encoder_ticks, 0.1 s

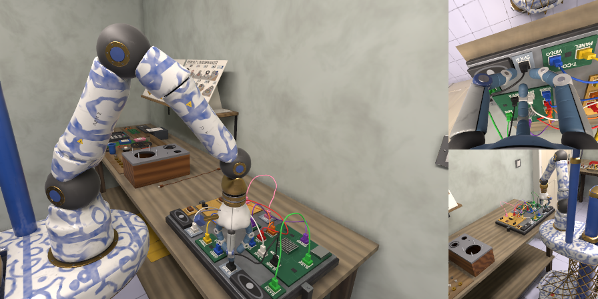R joints 51 23 19 122 -12 36 -68, 375 -214 112, 1 0 -100, 71 70 0, 25, tips 0 -21 147, 18 10 147, -18 10 146. Torso joints 564. Base. Camera 17 -637 588, 57 75 -33, 80 -60 2
2624,2307,2262,3438,1909,2462,1275,25,0,-21,147,18,10,147,-18,10,146,564,0,0,2048

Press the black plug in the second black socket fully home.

2617,2317,2258,3441,1904,2449,1283,25,0,-21,147,18,10,147,-18,10,146,564,0,0,2048
